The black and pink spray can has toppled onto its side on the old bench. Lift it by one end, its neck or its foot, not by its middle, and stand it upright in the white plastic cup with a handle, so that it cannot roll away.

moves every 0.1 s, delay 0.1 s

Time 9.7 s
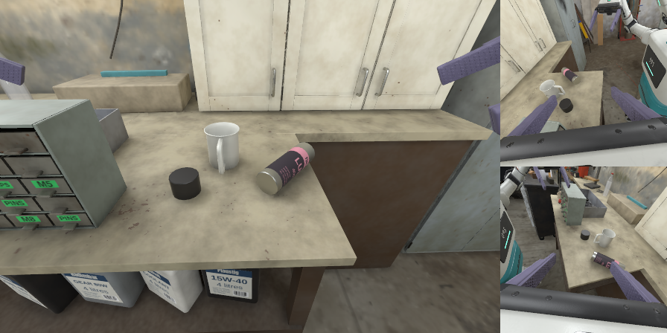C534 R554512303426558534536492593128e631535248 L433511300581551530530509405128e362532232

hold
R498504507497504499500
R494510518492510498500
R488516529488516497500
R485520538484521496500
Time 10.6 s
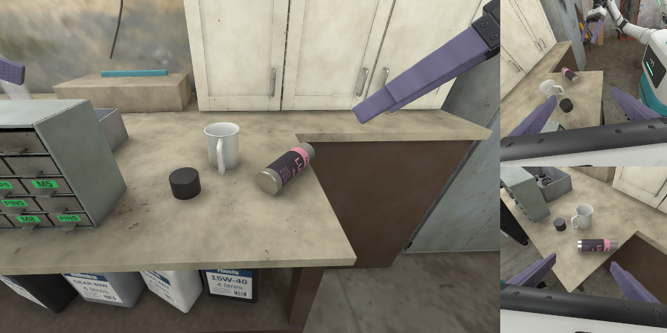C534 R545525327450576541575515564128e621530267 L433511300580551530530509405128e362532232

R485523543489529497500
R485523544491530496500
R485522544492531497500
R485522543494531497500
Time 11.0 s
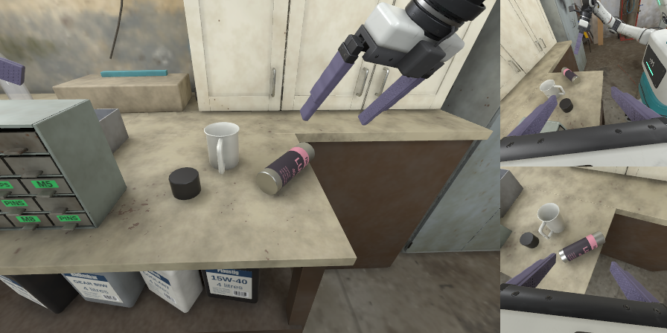C534 R539535346474586544596518522128e607524281 L433511300580551530530509405128e362532232

R486523542496531497500
R487524541497532497500
R490528536499533497500
R494533529501532497500
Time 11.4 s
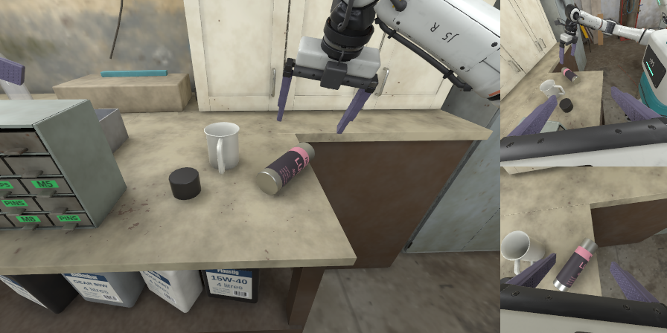C534 R533545364500590544595513473128e587520291 L433511300580551530530509405128e362532232

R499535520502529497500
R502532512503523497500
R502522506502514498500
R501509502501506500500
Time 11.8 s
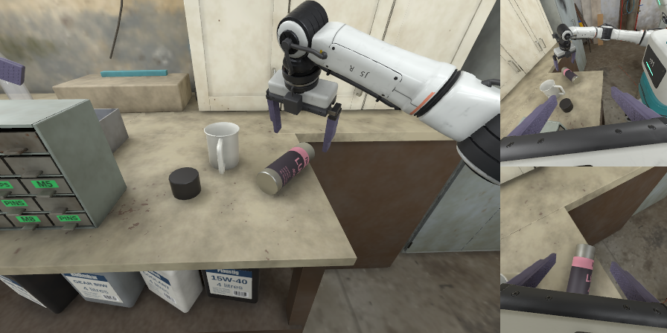C534 R532559371521588541578510439128e572523296 L433511300580551530530509405128e362532232

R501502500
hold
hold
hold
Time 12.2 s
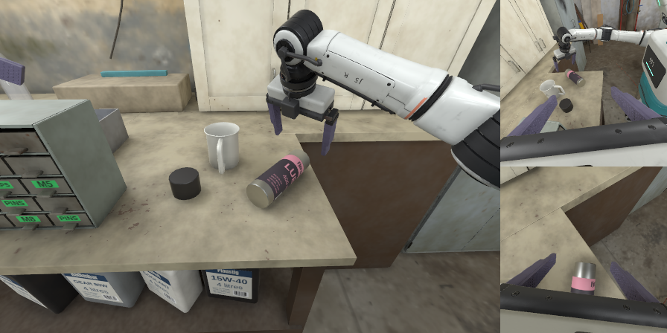C534 R533560372522588541576511436128e571524297 L433511300581551530530509405128e362532232

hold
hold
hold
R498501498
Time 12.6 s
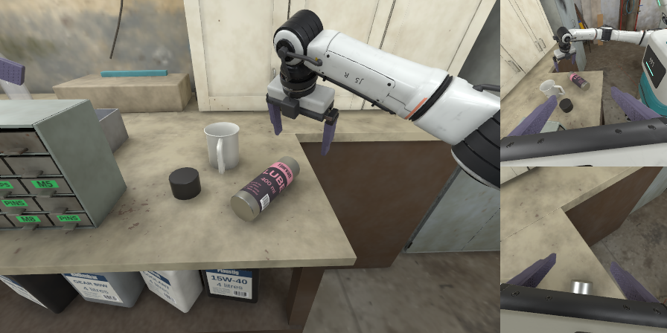C534 R533560372522588541577511437128e571524296 L433511300581551530530509405128e362532232

R491502488497499502500
R484504477495498504484
R479510471494498506500
R478518471493497506468e507502499
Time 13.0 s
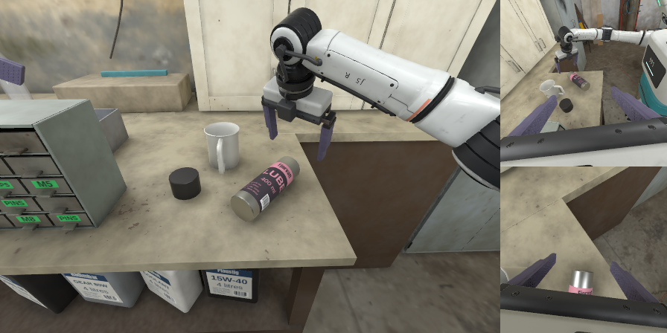C534 R528562365517591538577511438128e572524297 L433511300581551530530509405128e362532232

R487527483495498504500e508503499
R496531496
R500529502
R502522503
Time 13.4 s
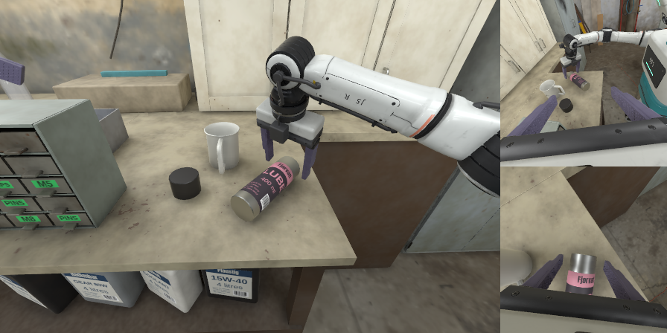C534 R523574359512594533578511439096e575528296 L433511300581551530530509405128e362532232

R501512501
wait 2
R500500500500500500460
R500500500500500500460
R500500500500500500460
